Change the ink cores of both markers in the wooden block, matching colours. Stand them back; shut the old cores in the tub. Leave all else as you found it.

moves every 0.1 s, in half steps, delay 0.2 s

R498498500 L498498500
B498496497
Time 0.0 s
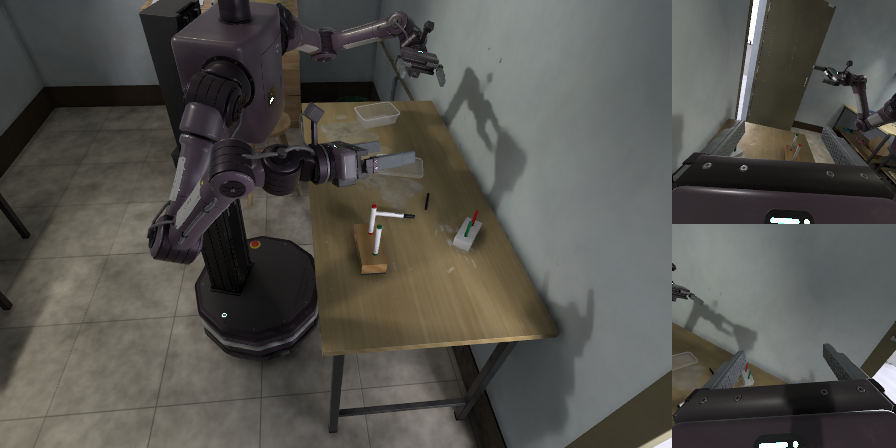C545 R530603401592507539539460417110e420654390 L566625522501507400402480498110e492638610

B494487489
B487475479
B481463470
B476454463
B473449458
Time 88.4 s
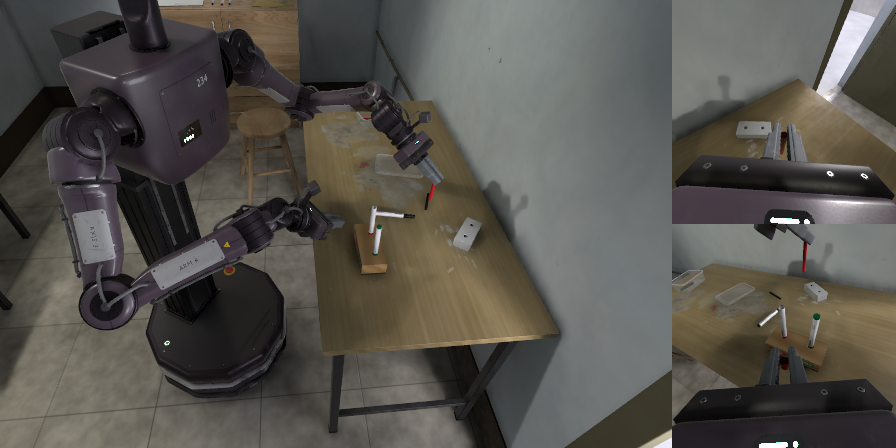C545 R507681433568554549558500419012e399658355 L568662454564557448437500422008e475656540

L394482479500522500500e476502524
L394490479500522502500e473502522
L405502482500518502500
L423514485500514502500
L449526489500510500500
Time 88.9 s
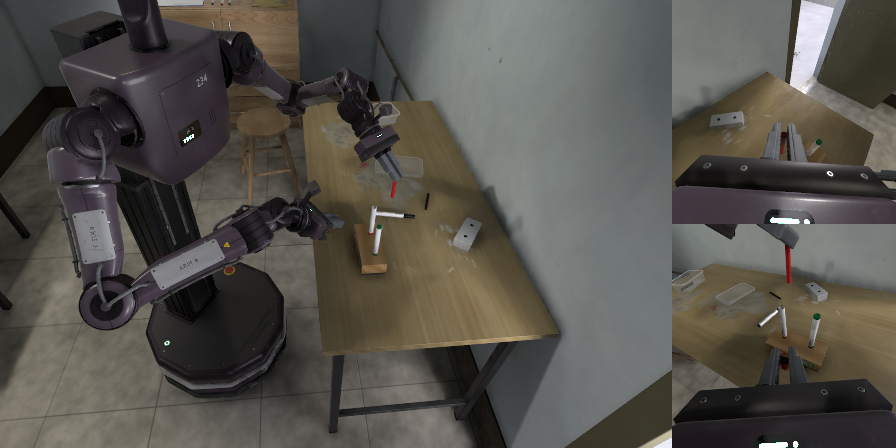C545 R507681433568554549558500419012e399658355 L538659449553557437423501436008e467656547

L472530494498506500500
L486520497
L496506498500502500500
hold
hold
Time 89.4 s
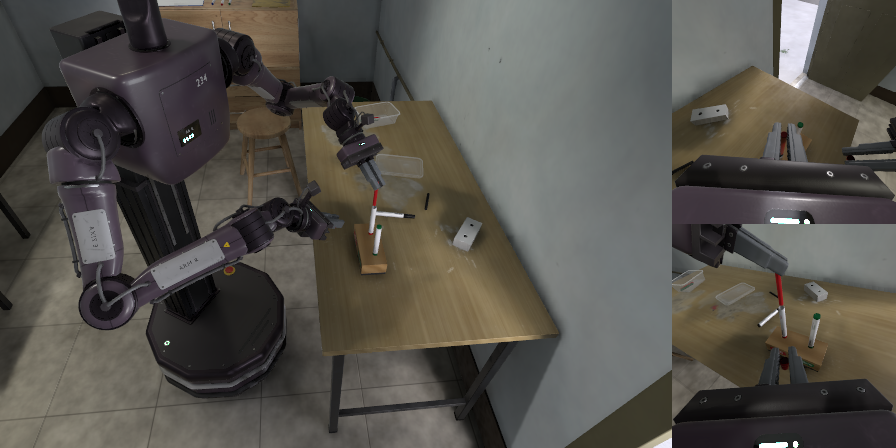C545 R507681433568554549558500419012e399658355 L533664448550557435421500439008e461658550

L496498500
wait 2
L498504500
L498508500
L498514500
L498518500
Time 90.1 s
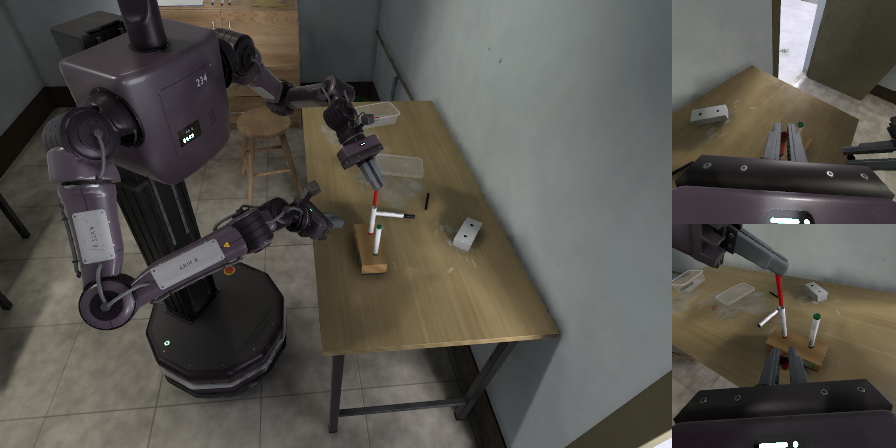C545 R507681433568554549558500419012e399658355 L533665448550557435420500440008e460658550

L498528500
L498536500e478514493
L498544500
L496546500
L496540500
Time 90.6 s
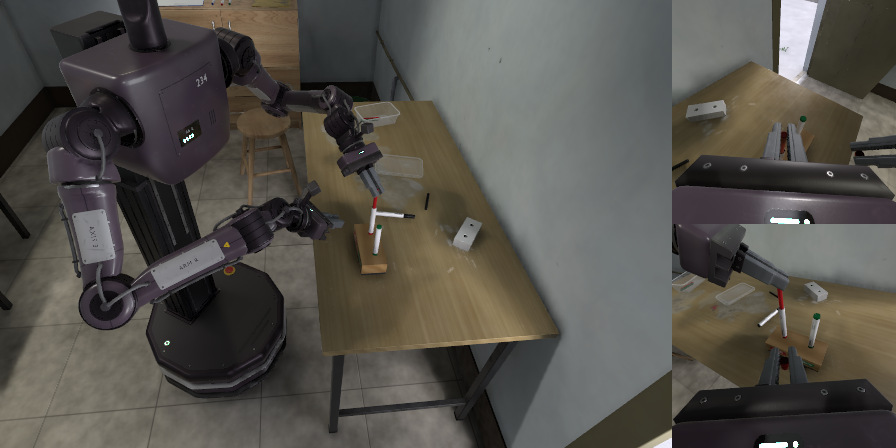C545 R507681433568554549558500419012e399659355 L533673448550557435420500440008e454660549

L498532500500500500522
L498518500
L498506500
hold
hold
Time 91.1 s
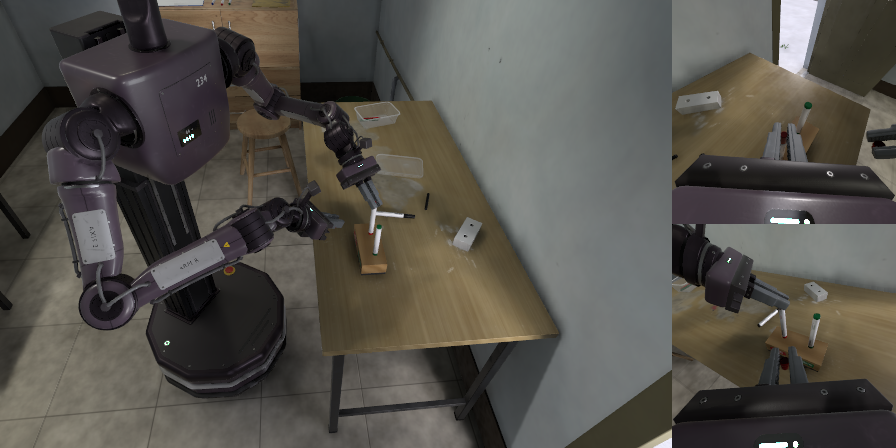C545 R507681433568554549558500419012e399659355 L533682448550557435420500440008e451661550

hold
hold
hold
hold
hold
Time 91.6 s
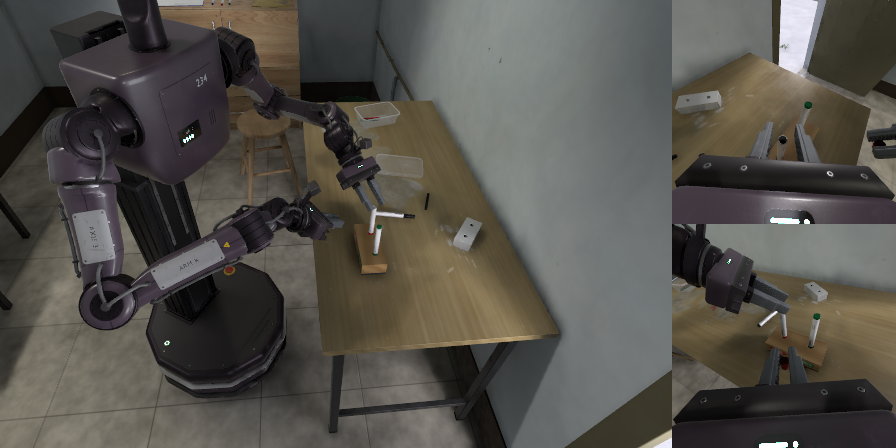C545 R507681433568554549558500419012e399659355 L533682448550557435420500440030e451661550

R511496509502500496500 L485482517
R525492518505502492500 L470470534500500500503e478482528
R536488528507502489500 L463474547e464480532
R544486533509500487500 L463488549500500500511
R557482540511500483500e531522542 L467520548
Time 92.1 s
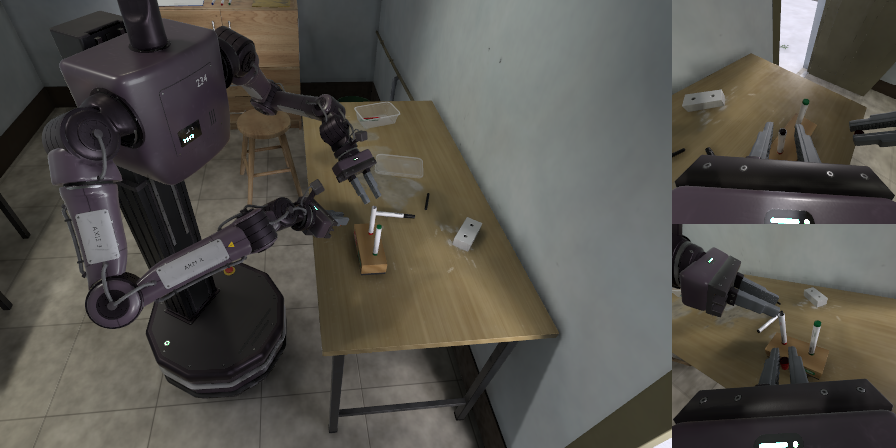C545 R513680437571549550558500418012e402660358 L528677454550557435420500440030e445658555

R567480548515502479500 L471550544
R572482551517502477500 L471554540
R569486550515502479500 L468542534
R546502533509502485500 L472530526
R521518517505502492500 L479520517
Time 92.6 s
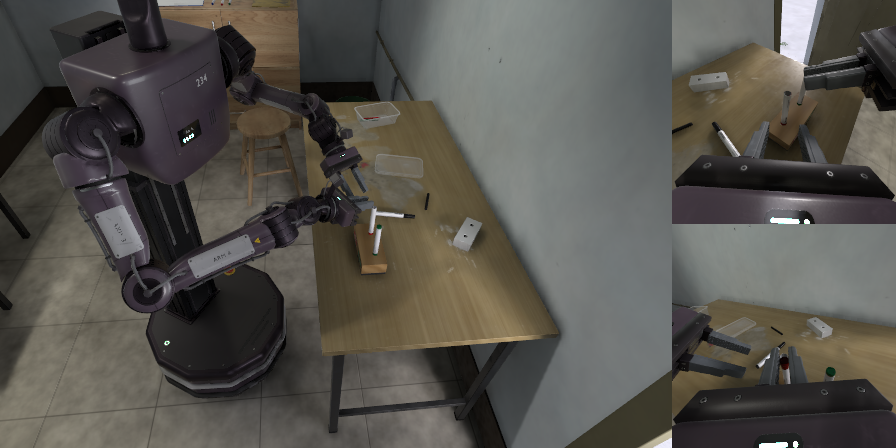C545 R533676451579528555557500418012e413665371 L519688467550557435420500440041e428654560

R506516506504500496500 L487510509
R500506500
hold
hold
hold
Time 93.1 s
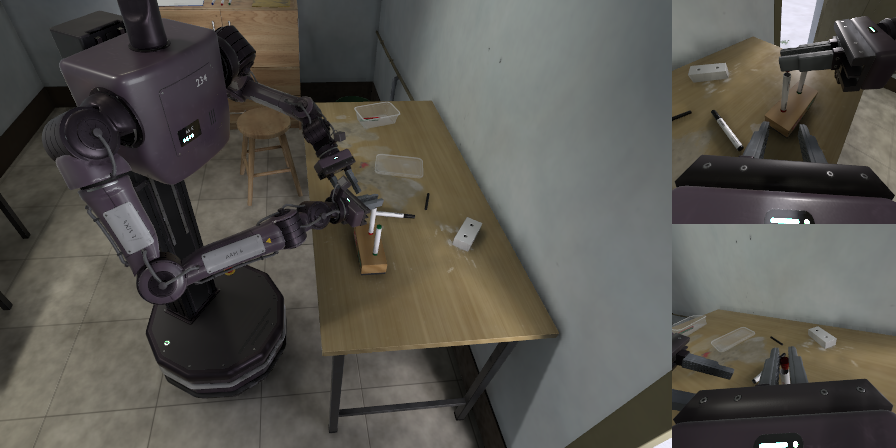C545 R535679452580524555557500418012e414666374 L518691469550557435420500440041e423652560

R496502500
R494506500
R494510498
R496514498
R498518498
R498518498
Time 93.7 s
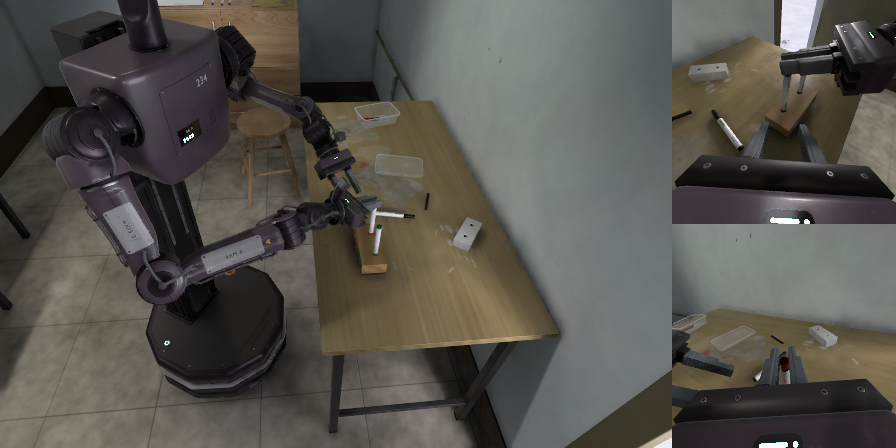C545 R534681452580525555557500418012e413667374 L518691469550557435420500439041e423652560

R496520498
R494528498
R494530498
R496532498
hold
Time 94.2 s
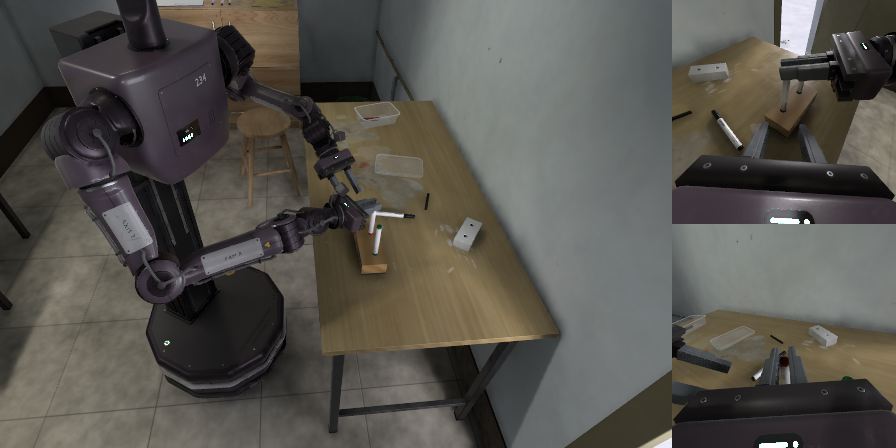C545 R534682452580521556557500418012e413667375 L517690469550557435420500439041e423652560

R496526496497500508500
R496514496
R496504498
R498502500 L498498500
hold
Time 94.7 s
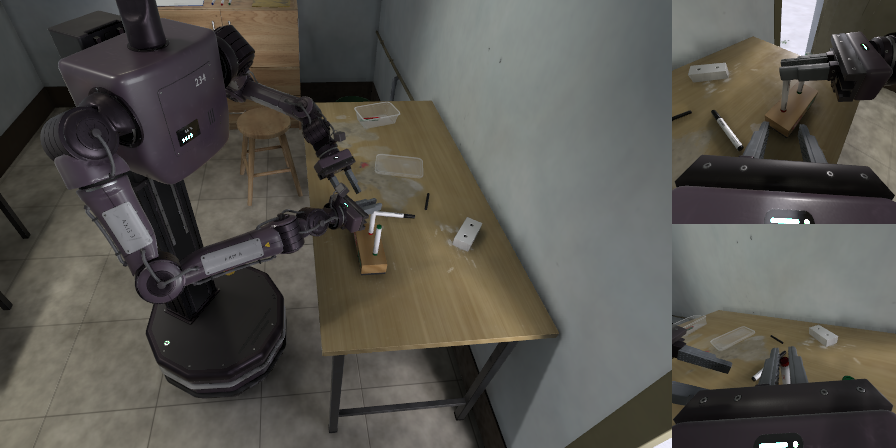C545 R534682452580523556557500418012e413667375 L518691469550557435420500440041e423652560

hold
hold
L498498498
R496502498500500500512 L500498498
L500496498
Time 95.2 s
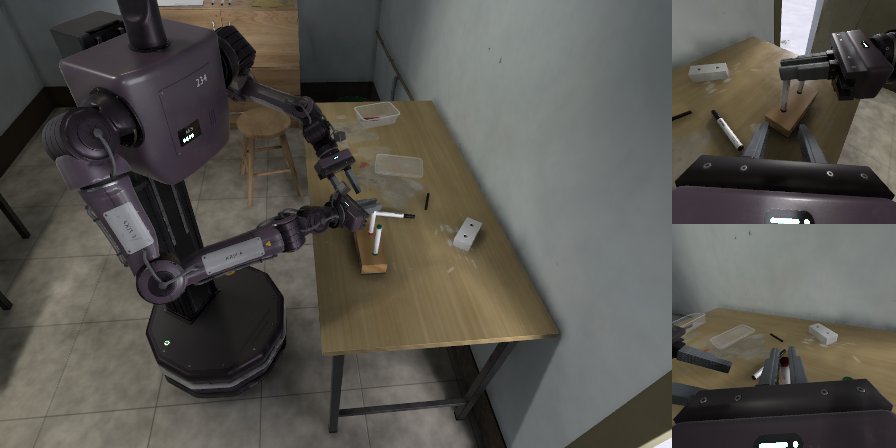C545 R534682452580524555557500418012e413667374 L517690469550557435420500440041e423652560

R496502500498500502520 L500496498
R494500498 L500496498
R489494493 L500496498
R468488478e471504484 L502494496
R450482465 L504490494
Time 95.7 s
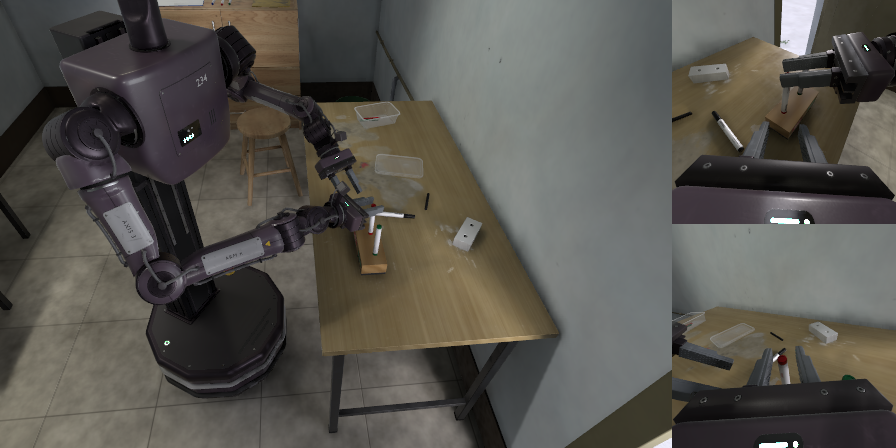C545 R533683452579525555557500418032e413667374 L518690469550557435420500440041e424652561

R449470463 L503488492
R462460468 L505486492
R481458481 L507486491
R495462490 L508490493
R500476496 L504494496
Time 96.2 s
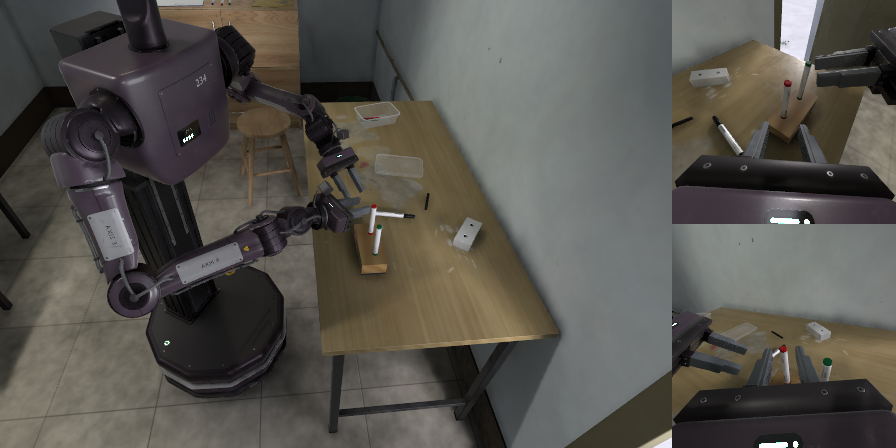C545 R523674443580525555557500418032e403665365 L520687467550557435420500439041e428653560

hold
hold
hold
hold
B500502502
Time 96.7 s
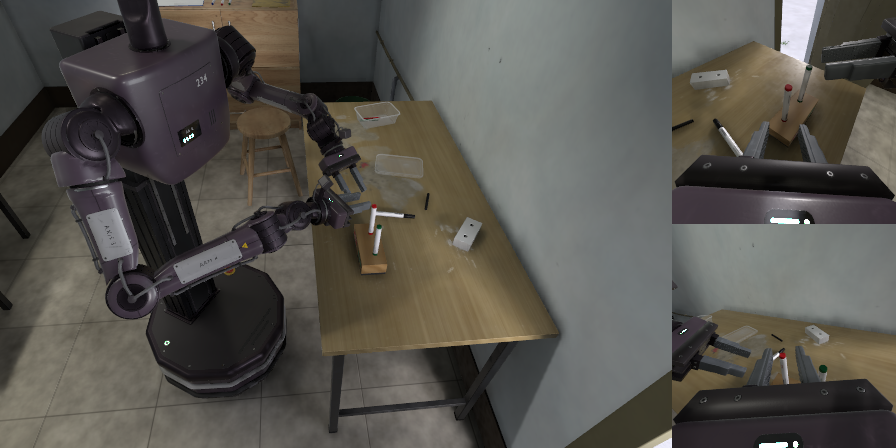C545 R523671443579525555557500418032e404665365 L521686466550557435420500440041e429653560

B500509508
B500519516
B500528524
B500537531
B500545537
B500551543
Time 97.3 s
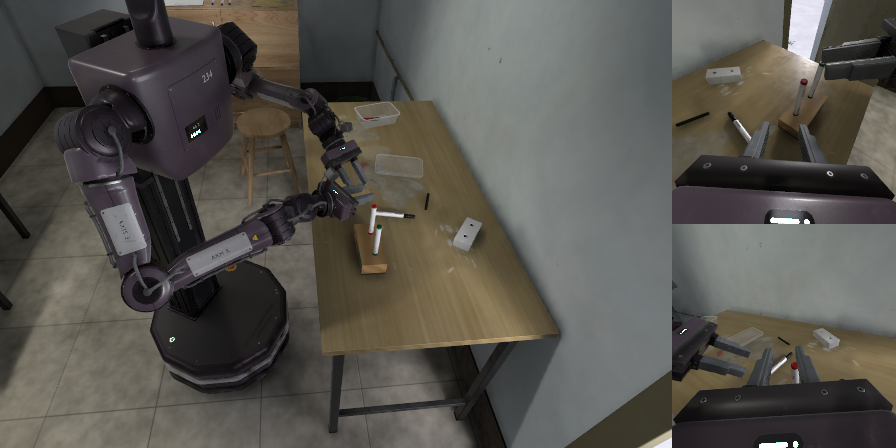C545 R529671462575525561563500422032e416665376 L525686485554557439425500434041e427653573

B500555547
B499559550
B499561551
B499560551
B499558550
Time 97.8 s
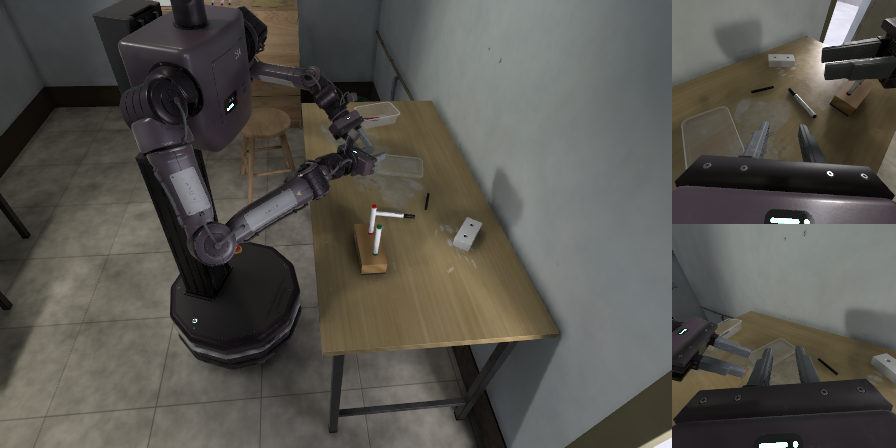C545 R538672509565525572574500433032e443665410 L531686531563557448436500423041e418653606

B499555547
B499551543
B500545538
B500537532
R498498494502500500500 B500529525
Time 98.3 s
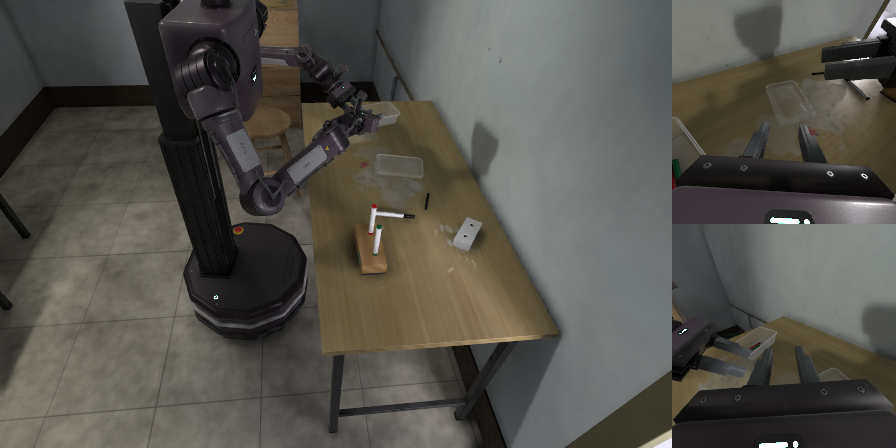C545 R539672563551525582585500447032e462665445 L528686583572557460451500413041e404653634

B500519517
B500509508
hold
hold
hold
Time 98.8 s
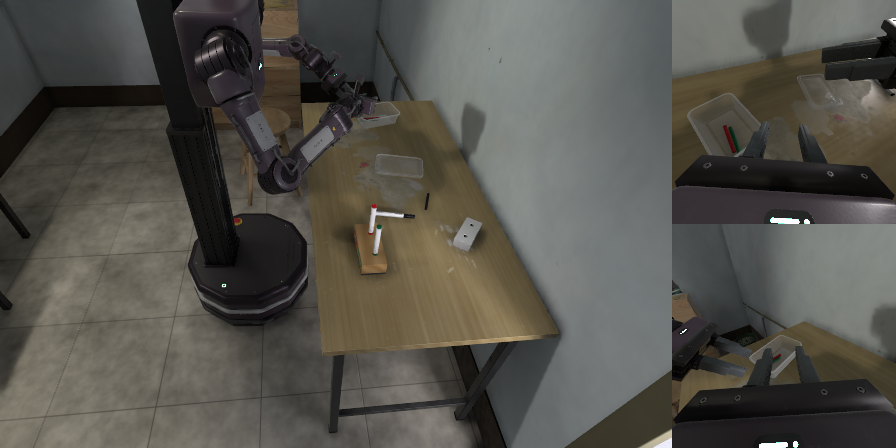C545 R536672583545525586589500453032e467665457 L524686602574557465457500410041e399653643

R498498504
hold
hold
hold
R500498494500502500495 L502498496500500500494
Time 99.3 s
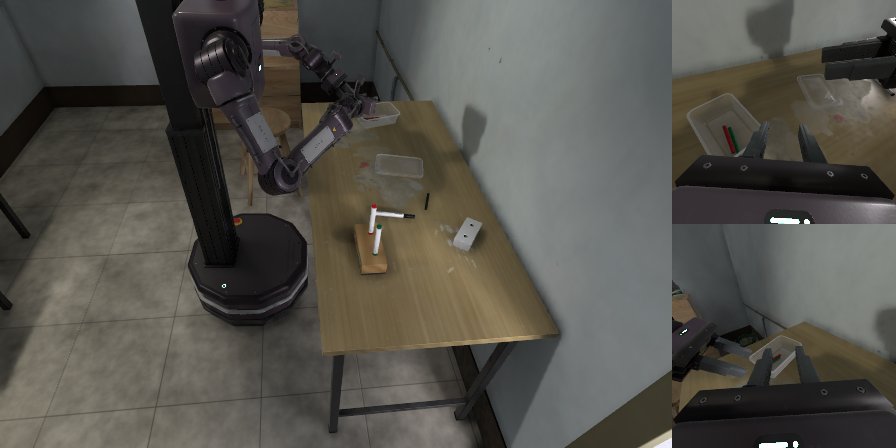C545 R537671582545525586589501453032e467665457 L524686602574557465457500410041e399653643

R510504475496508502500 L517500487500502500500
R523510450492514505487 L536502476500504500482
R537516425490522507500 L558502462500506500500
R544524409489528509480 L571506451502508500485e592536498
R546530403487530509500 L575510449502508500500e593538484
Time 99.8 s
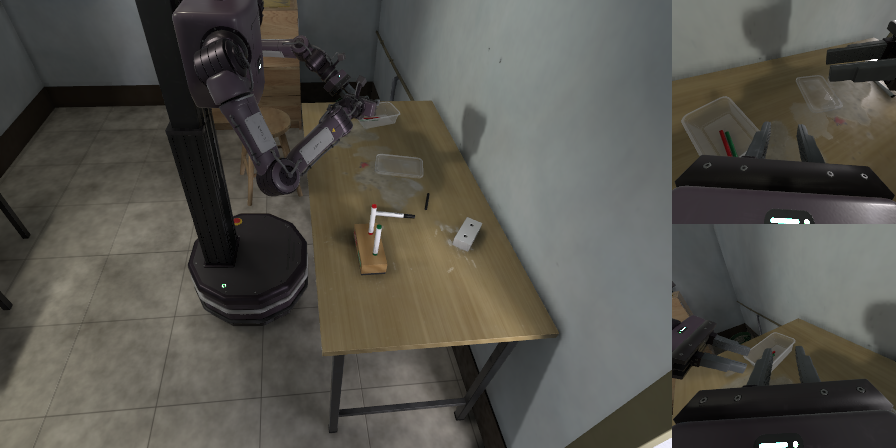C545 R540673575551529581585501447025e465664453 L530687598573557463455500410024e409657644

R544538405487530511497 L573516451500508500494e589534476
R542548407489530511500 L569524453500508500500e580530471
R538556411489528511500 L565532454500506500500
R536562415491526511500 L563536456500506500500
R535564418491526511492 L561540458500506498492
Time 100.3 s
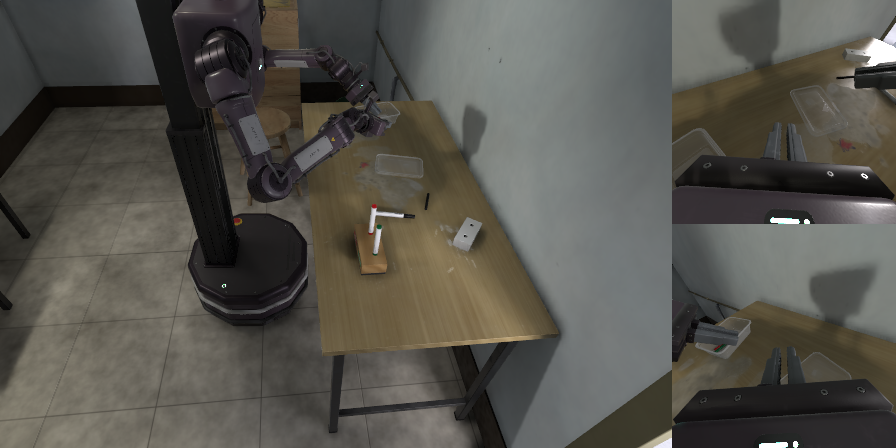C545 R553684549567544560566501425008e460661444 L550692585570558458449500414008e432666638

R531570424493524511500 L557544460500506498500
R528574434493522511500e490510507 L551550460500506500500
R521570451495518508500 L542552465500504500500
R516562469496512504500 L528550470
R509550487498508502500 L513544477500502500500e518508471
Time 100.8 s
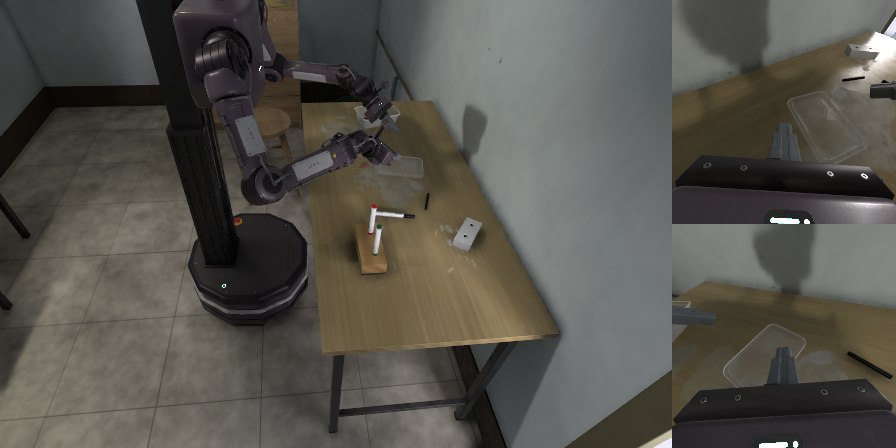C545 R562704529573555540548501412000e457662444 L567705574568558455444500417000e448669628

R504538500 L505536484
R498522504 L501520492
hold
R498500500
hold
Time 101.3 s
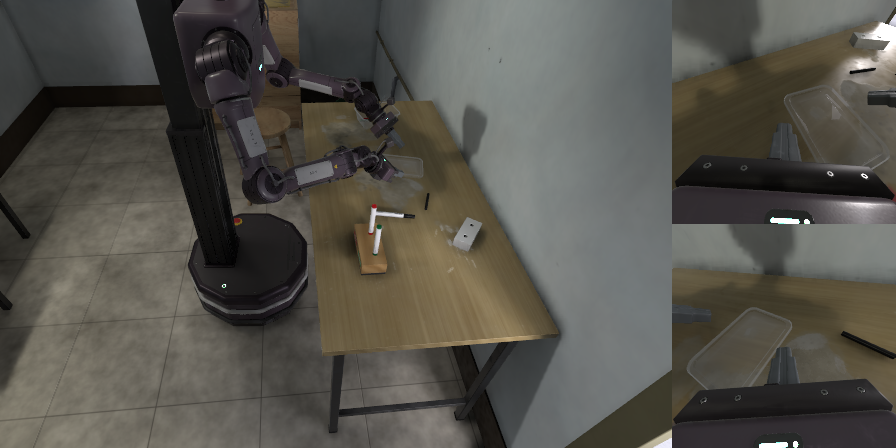C545 R564714527574556536544500410000e458664447 L570714569567558454443500418000e450670624

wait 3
R498496500 L498500500
R498496502
hold
L498498500
hold
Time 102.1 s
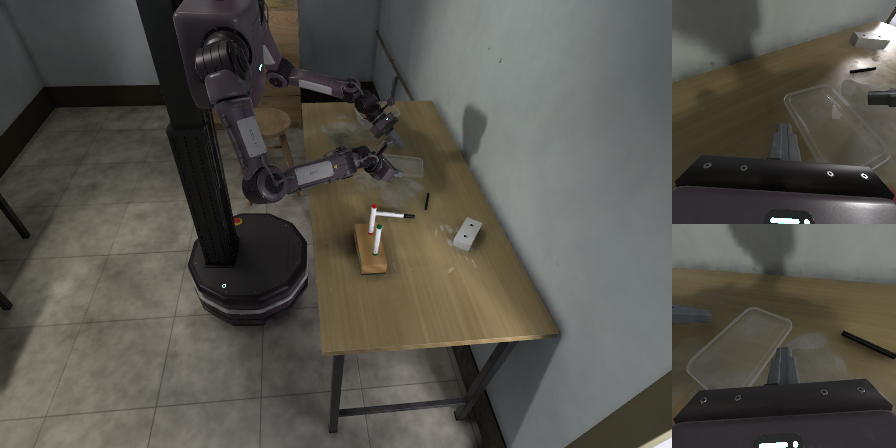C545 R564714527574556536544500410000e458664447 L570715569567558454443500418000e450670624

hold
R498512506 L495510490e506498502
R499524512 L493522482e508496503
R501520516 L495518480e508498499
R501510516 L497508480
R501504518 L495504478
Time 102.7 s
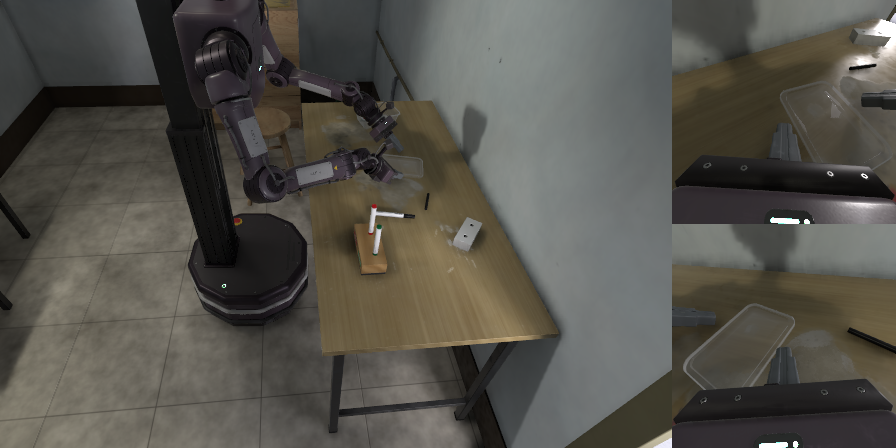C545 R565718530574556536544500410000e459665450 L570718566567558454443500418000e451669625

R501500518 L495500480
L495498488
R497498510
hold
hold
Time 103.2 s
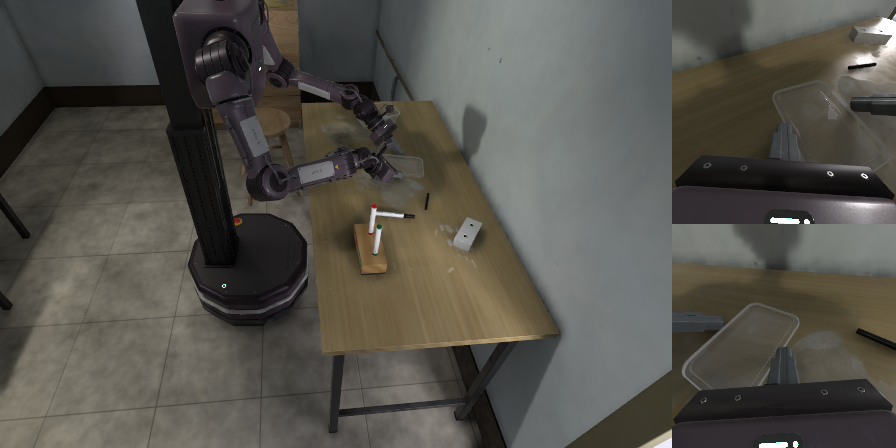C545 R565719531575557535543500410000e460666452 L569719564568558455444501417000e451670623

R497474510 L495476490
R497452516 L494452494
R496440536502494500500 L489440515498498498500
R494442559502488500500 L482444537496494500500
R493452579502484500500 L478456558496490500500e470494528
R492466589502484500500 L476470568498488500500e462494529
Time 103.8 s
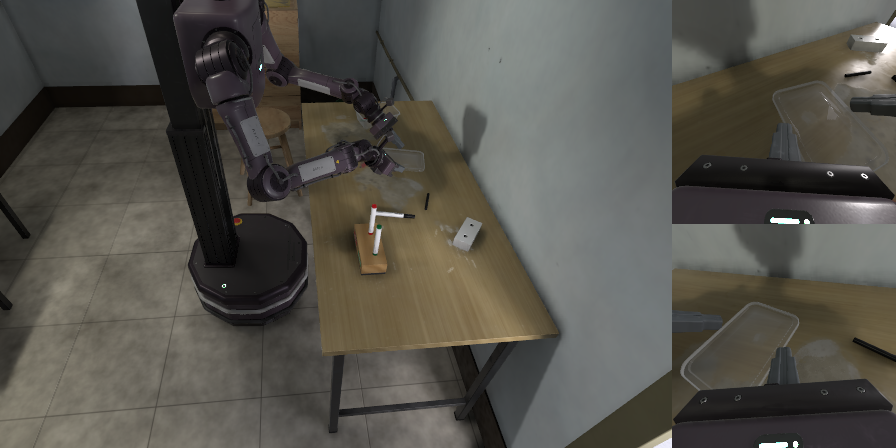C545 R565710535574557536545499411000e462665452 L568709568569558457446502416000e448668629

R490476593502482500500 L475478572498488500500e462490531
R488480595502482500500e526508554 L475482574498488500500e460488533
R488480595504482500500 L473484574498488500500e460486531
R488484595504480500500 L473484574498486498500
R488482597502480500500 L473486572498486498500
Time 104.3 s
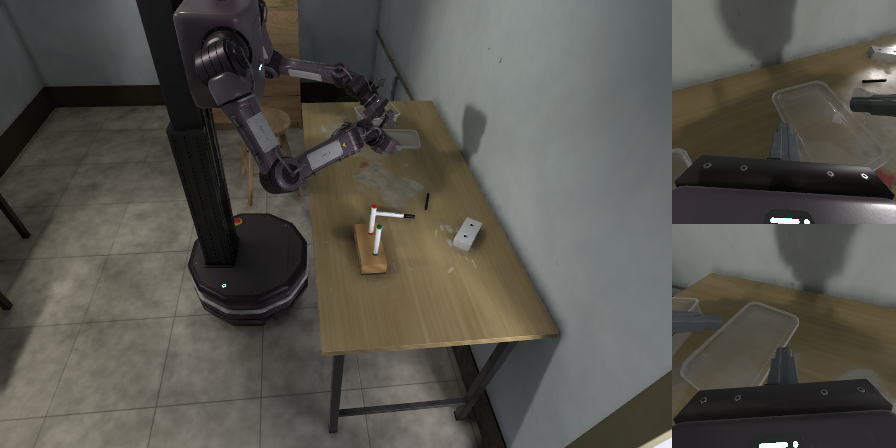C545 R564703557568557546556499417000e469666463 L562702590574558466458501409000e437665638

R486484597502482500500 L473486572498486500500
R484484597502482500500 L473486574498486500500e463482522
R482486597502480500500 L473488574498486498500e463484518
R482484597504480500500 L473488572498486498500e465482516
R482486597504480500500 L473488572498486500500e467480516
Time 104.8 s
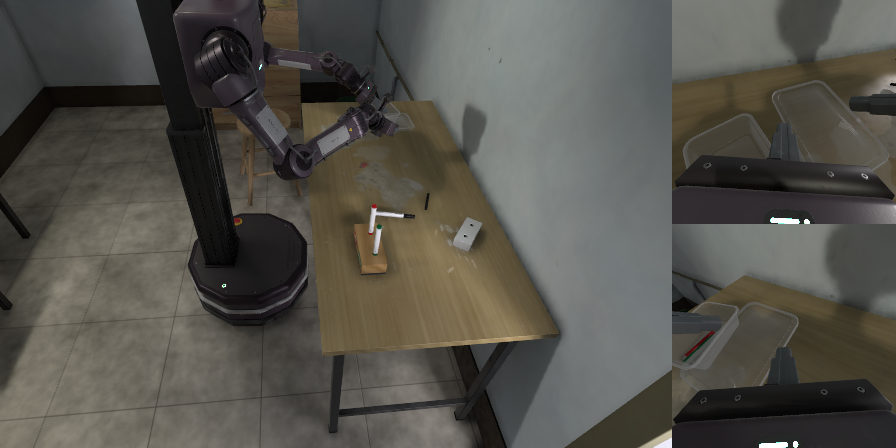C545 R562700580560558555568499427000e477664478 L555699613579558478473501404000e425660646

R480488598502482500500 L473490572498486500500e469482514
R480492596502482500500 L473494570498488500500e469484510
R480498588504482500500 L474502564498488498500
R481506575504484500500 L477510552500490498500
R483516553502488500500 L486518531500494500500
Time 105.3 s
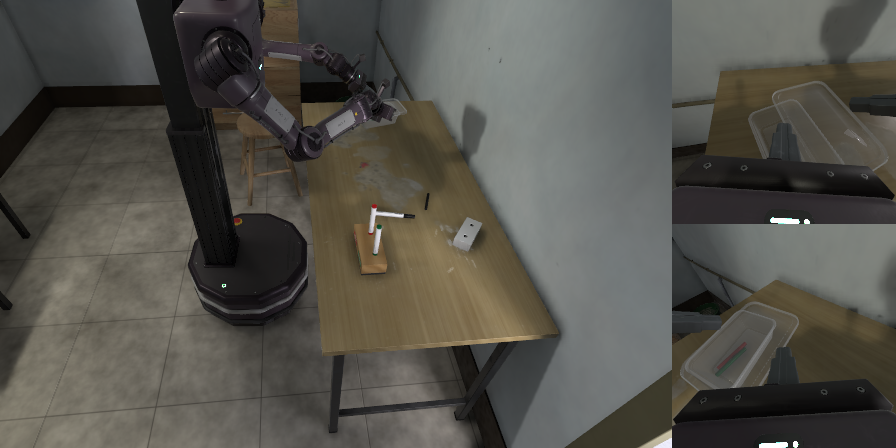C545 R559699606551557564579499439000e482659495 L548698637581557490488500401000e415654649

R488518531 L495522510498498500500
R491512517 L498514496
L499502490
hold
hold
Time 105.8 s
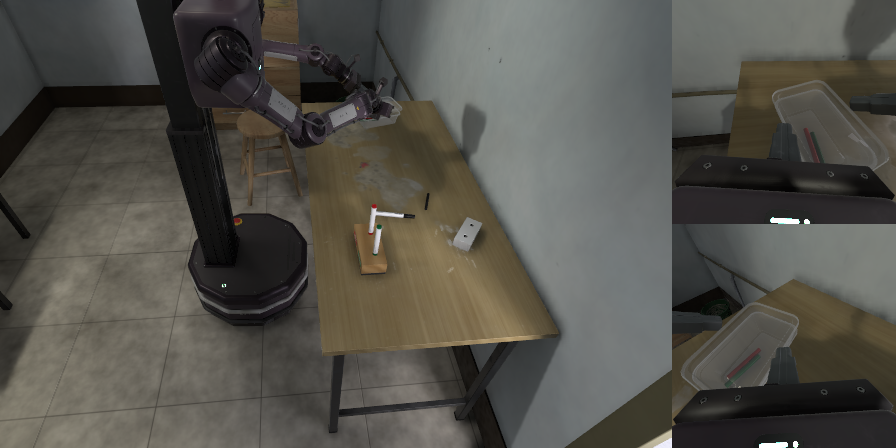C545 R558703612548557566581499442000e483657501 L546703643581558494492500400000e413654649

hold
R486504507502500502500 L499508490498504498500
R484512505 L499516488496506498500
R484514505500500500500 L499518488496506498500
R488512507 L501516488498506498500
R491514509502500500500e491504517 L501516490
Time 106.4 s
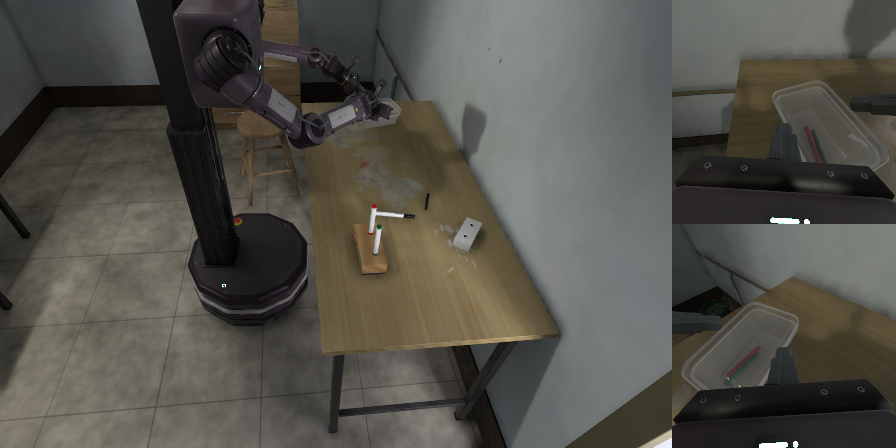C545 R557705612549558565581499441000e482658501 L545705643581557492490500400000e413654649

R491514509e491502517 L501514488
R491512509e499496512 L499514488
R491514509e505494510 L497518488
R490516507e505494508
R490512507e506492506
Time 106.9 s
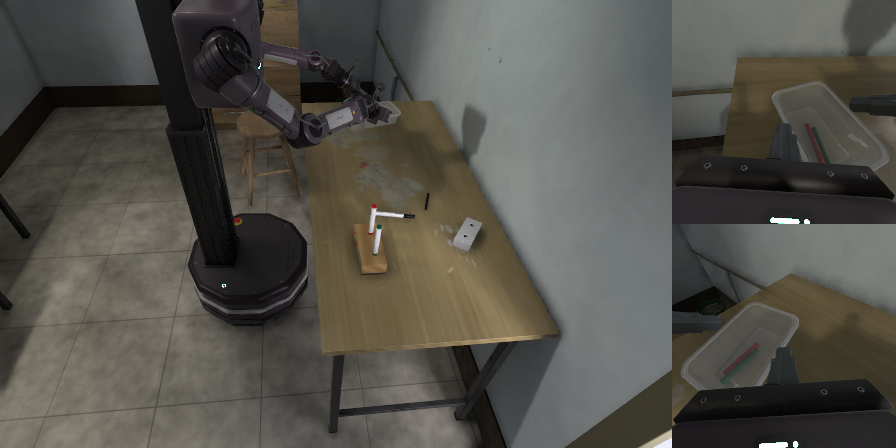C545 R557708612550557565580498440000e481658502 L546708642582556491489500401000e414655648

R490506507 L499510488
R490498507 L497502488
R490498507
L499502488
hold
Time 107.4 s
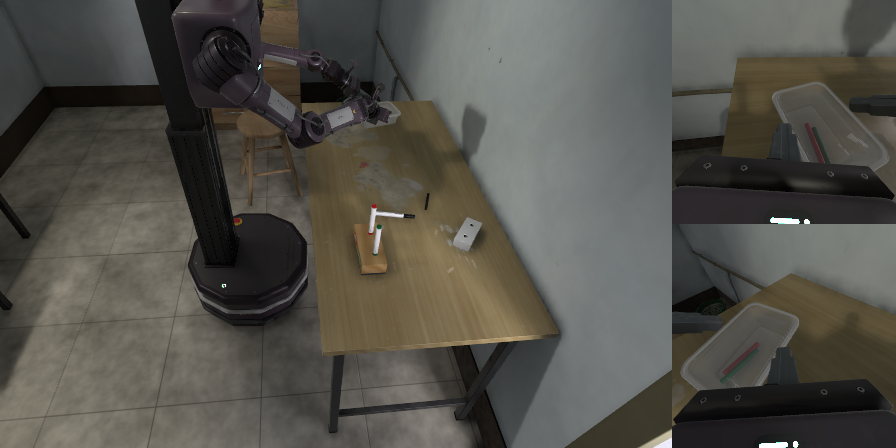C545 R557708612550558565580498440000e483657501 L546708643582556491489500401000e413655648

hold
R498494494502494502500 L494496500498500502500
R505488480504494502510 L487492515500498502510
R510480465504496500508 L482482525502498500508e488492505
R505472460502496500529 L476470526502498500529
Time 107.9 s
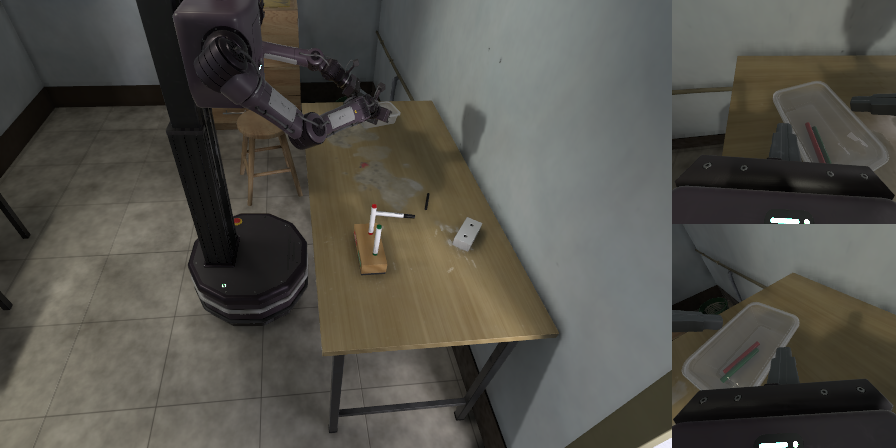C545 R558707610548557566581499442000e483657499 L544707644581557492490500400000e413654649

R491454456 L463452516500498500500
R477436455500498500540 L454436509500498500540
R471432458 L450432501500500500500
R473436462500500500540e493506460 L454436501500500500540
R480452469500500502538e492506474 L466450502500500500540
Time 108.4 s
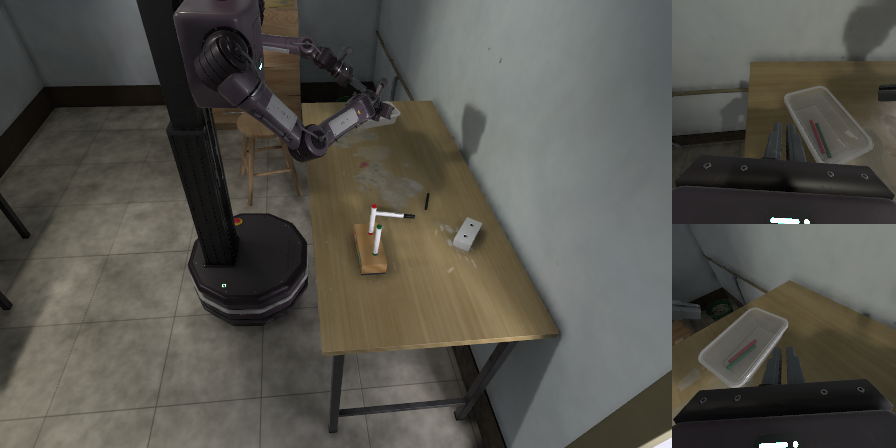C545 R555693599547557568583500444022e484659484 L534694648582557493491500400019e402647651

R487468479 L476466502500500500527
R493484490500500500500 L488484501
R496494498
R498498498 L498498498
hold
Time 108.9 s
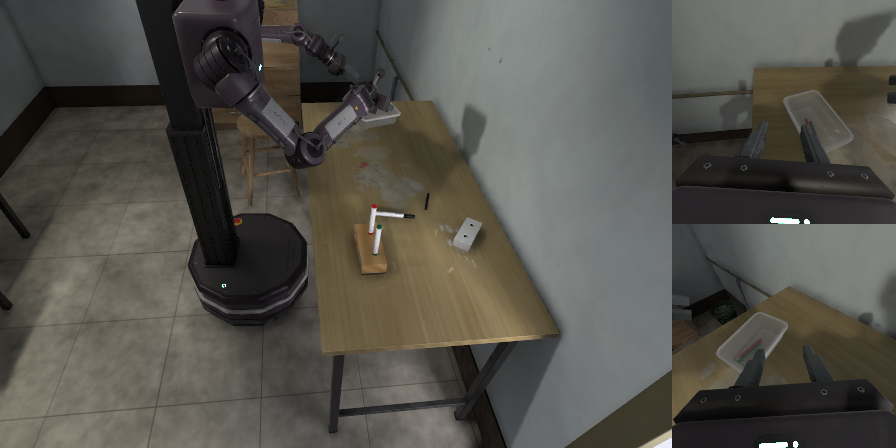C545 R552686595546557568582500443060e483660480 L529686649582557493491500400060e397644650

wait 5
R498500496 L500498496
hold
hold
hold
hold
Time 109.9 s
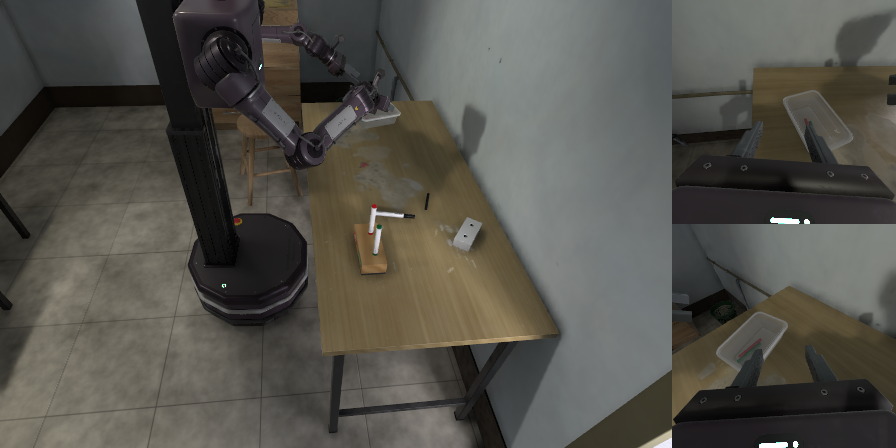C545 R552686594546557568582500443060e482660480 L529686649582557493491500400060e397644650

hold
hold
hold
hold
hold
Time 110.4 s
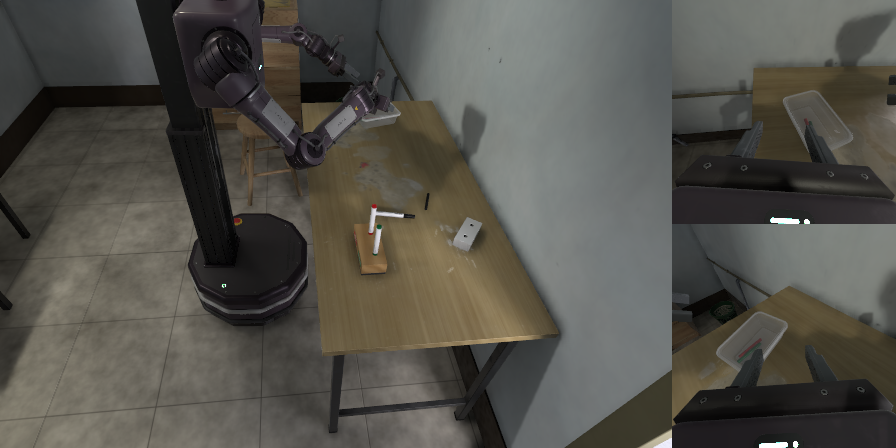C545 R552686594546557568582500443060e482660480 L529686649582557493491500400060e397644650

hold
